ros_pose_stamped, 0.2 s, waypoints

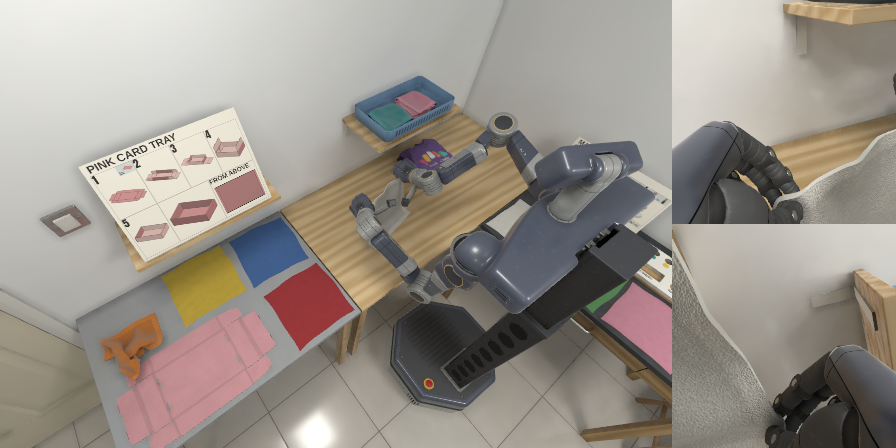R 559 -19 228, 33 -48 -81, 93 29 21, 0, tips 16 41 123, 22 55 126, 4 52 124, -12 48 122, -28 50 109. L 514 173 216, 17 -59 -79, -98 0 -21, 0, tips 17 -41 123, 21 -56 124, 4 -55 124, -13 -53 122, -27 -54 109. Base. Camera -67 754 1225, 47 -34 -81, -56 -83 2
right_pose: {position: {x: 0.5586, y: -0.0192, z: 0.2276}, orientation: {x: 0.587, y: 0.749, z: -0.093, w: 0.293}}
right_gripper: {position: 0.0000}
right_thumb: {thumb_x: 0.0163, thumb_y: 0.0409, thumb_z: 0.1232}
right_index: {index_x: 0.0216, index_y: 0.0552, index_z: 0.1262}
right_middle: {middle_x: 0.0045, middle_y: 0.0525, middle_z: 0.1240}
right_ring: {ring_x: -0.0122, ring_y: 0.0483, ring_z: 0.1215}
right_little: {little_x: -0.0278, little_y: 0.0499, little_z: 0.1089}
left_pose: {position: {x: 0.5144, y: 0.1727, z: 0.2164}, orientation: {x: 0.647, y: -0.691, z: 0.286, w: 0.146}}
left_gripper: {position: 0.0000}
left_thumb: {thumb_x: 0.0169, thumb_y: -0.0408, thumb_z: 0.1228}
left_index: {index_x: 0.0207, index_y: -0.0563, index_z: 0.1244}
left_middle: {middle_x: 0.0044, middle_y: -0.0547, middle_z: 0.1237}
left_ring: {ring_x: -0.0128, ring_y: -0.0525, ring_z: 0.1219}
left_little: {little_x: -0.0275, little_y: -0.0543, little_z: 0.1093}
base: {forward: 0.0000, left: 0.0000, turn_left: 0.000}

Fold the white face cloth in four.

right_pose: {position: {x: 0.5739, y: -0.0156, z: 0.2077}, orientation: {x: 0.583, y: 0.753, z: -0.085, w: 0.293}}
right_thumb: {thumb_x: 0.0165, thumb_y: 0.0546, thumb_z: 0.1178}
right_index: {index_x: 0.0198, index_y: 0.0429, index_z: 0.1220}
right_middle: {middle_x: 0.0046, middle_y: 0.0504, middle_z: 0.1229}
right_ring: {ring_x: -0.0122, ring_y: 0.0483, ring_z: 0.1216}
right_little: {little_x: -0.0277, little_y: 0.0498, little_z: 0.1089}
left_pose: {position: {x: 0.5292, y: 0.1763, z: 0.1975}, orientation: {x: 0.646, y: -0.695, z: 0.279, w: 0.150}}
left_thumb: {thumb_x: 0.0169, thumb_y: -0.0514, thumb_z: 0.1182}
left_index: {index_x: 0.0203, index_y: -0.0488, index_z: 0.1217}
left_middle: {middle_x: 0.0046, middle_y: -0.0536, middle_z: 0.1228}
left_little: {little_x: -0.0274, little_y: -0.0543, little_z: 0.1094}
base: {forward: -0.0002, left: 0.0000, turn_left: 0.000}
